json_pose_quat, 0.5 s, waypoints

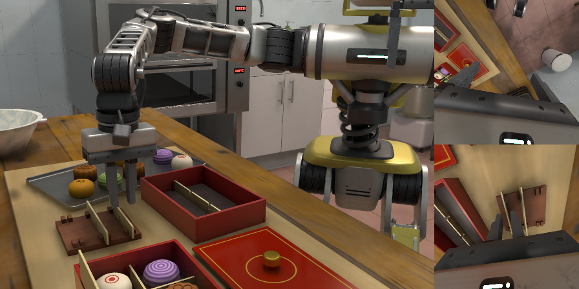R 502 -397 78, 0 0 -100, 71 -71 0, 18. L 398 68 312, 0 0 -100, 0 100 0, 110. Base. Camera 1115 -53 386, -92 -27 -30, -28 96 1
{"right": {"position": [0.502, -0.397, 0.078], "rotation": [0.002, 0.924, 0.383, 0.001], "gripper": 0.018}, "left": {"position": [0.398, 0.068, 0.312], "rotation": [0.000, 0.000, 1.000, 0.000], "gripper": 0.110}, "base": [0.000, 0.000, 0.000]}

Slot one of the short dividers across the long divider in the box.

{"right": {"position": [0.501, -0.396, 0.046], "rotation": [-0.001, 0.924, 0.383, 0.002]}}
